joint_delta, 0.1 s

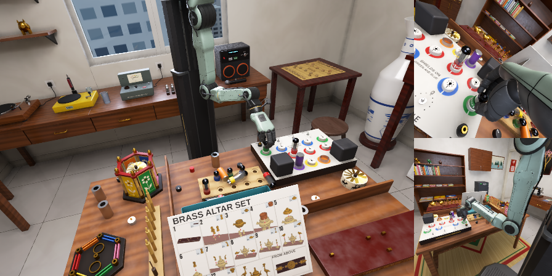R joints -6 -7 113 -16 -69 22, 538 11 117, 6 -3 -100, 96 -28 7, 22, tips 21 38 147, 31 79 149, 8 79 149, -13 51 67. Torso joints 718. Base. Camera 1174 -711 818, -71 42 -56, 56 82 -10

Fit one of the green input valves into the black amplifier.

R504502511504488492511t499491500i500508500m500507500r500499503 B500500500
